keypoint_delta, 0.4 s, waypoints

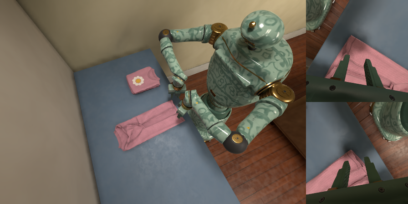R 138 888 502, -1 100 -2, 100 1 2, 34. L 166 882 360, -13 99 -7, -67 -14 -73, 34. Base. Camera 971, -2 89 46, 100 2 0

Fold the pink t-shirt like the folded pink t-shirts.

R497515498491496486487502511 L512519500506504513519498499 B500500500
